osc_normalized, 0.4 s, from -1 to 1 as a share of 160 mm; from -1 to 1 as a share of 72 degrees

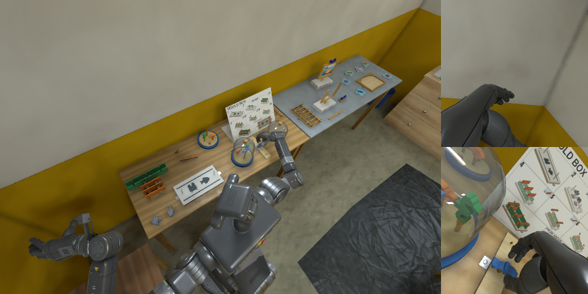R 350 -652 862, -1 -6 -100, 99 -15 0, 29, tips 15 25 124, 24 69 126, 6 69 125, -10 40 66, -21 39 60. L 385 491 1387, 86 11 -50, -3 -97 -25, 96, tips 15 12 123, 21 -106 124, 4 -106 125, -13 -107 122, -28 -104 102. Base. Camera -91 214 2139, 40 -40 -83, -68 -74 3

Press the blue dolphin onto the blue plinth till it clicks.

[-0.001, 0.002, -0.069, 0.000, 0.000, 0.000, 0.38, 0.000, 0.000, 0.000, 0.000, 0.000, 0.000, 0.000, 0.000, 0.000, 0.000, 0.000, 0.000, 0.000, 0.000, 0.000, 0.000, 0.000, 0.000, 0.000, 0.000, 0.000, -1.00, 0.000, 0.000, 0.000, 0.000, 0.000, 0.000, 0.000, 0.000, 0.000, 0.000, 0.000, 0.000, 0.000, 0.000, 0.000, 0.000, 0.000, 0.000]
